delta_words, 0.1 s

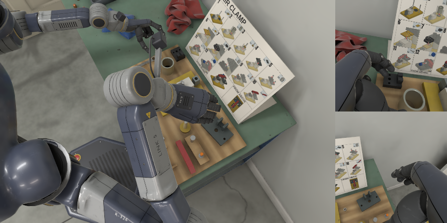R 47 621 283, 5 92 38, 97 4 -23, 96, tips 15 -12 123, 21 106 124, 4 106 125, -13 107 122, -28 104 102. L -67 910 657, 54 68 -49, -67 -1 -74, 70, tips 15 -4 124, 24 -89 125, 6 -89 125, -10 -40 66, -21 -39 59. Base. Camera 1049, -2 93 37, 100 2 0

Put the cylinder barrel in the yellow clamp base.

R right 0 tipaway 0 L right 14 down 32 near 10 tipnear 1 cw 2 tipright 1 open 1t500500500i500500500m500501500r500500499l500500500 B500500500
